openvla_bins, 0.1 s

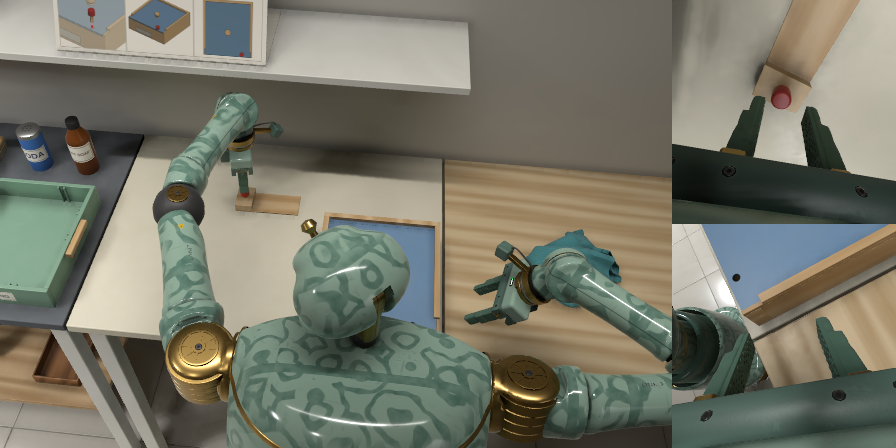R 270 153 1288, -58 32 75, 37 -71 59, 61. L -215 -101 1563, -4 65 76, 14 76 -64, 37. Base. Camera 1213, 2 -64 -77

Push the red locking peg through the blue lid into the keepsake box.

128 128 128 128 128 128 141 128 129 131 128 128 128 86 128 128 128
